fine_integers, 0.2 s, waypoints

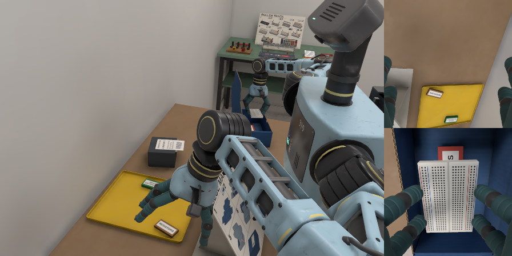R 128 -678 136, 0 4 -100, 100 10 0, 49, tips 19 -32 130, 19 34 131, -19 34 131, -19 -31 131. L 390 247 330, 35 0 -94, 94 0 35, 112, tips 18 66 131, 19 -65 131, -19 -66 131, -19 66 131. Base. Camera 335 701 795, 5 -87 -49, -100 -8 4
12783,-67779,13554,-20870,-23064,-472,4909,1851,-3173,13029,1857,3356,13068,-1857,3388,13068,-1857,-3145,13051,38953,24738,33000,20294,20264,3710,11170,1848,6571,13147,1857,-6536,13127,-1857,-6646,13126,-1857,6584,13132,0,0,0

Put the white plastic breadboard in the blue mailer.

13471,-68688,7160,-20985,-23353,10,3463,1851,-1732,12698,1857,984,12473,-1857,904,12467,-1857,-891,12494,38956,24745,32994,20300,20276,3709,11170,1849,6565,13152,1857,-6573,13114,-1857,-6637,13133,-1857,6615,13129,-2,5,-2
